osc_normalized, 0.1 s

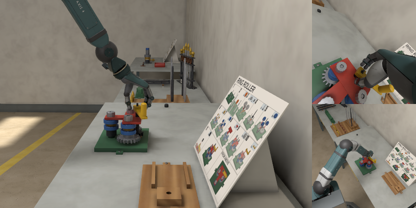R 371 -540 139, 6 2 -100, 40 -92 0, 41, tips 16 18 125, 24 74 125, 7 75 126. Base. Camera -828 -742 437, 97 11 -23, 11 -99 1

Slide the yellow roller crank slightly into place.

[-0.008, -0.003, 0.042, 0.000, 0.000, 0.000, 0.17, 0.000, 0.000, 0.000, 0.000, 0.000, 0.000, 0.000, 0.000, 0.000, 0.000, 0.000, 0.000]
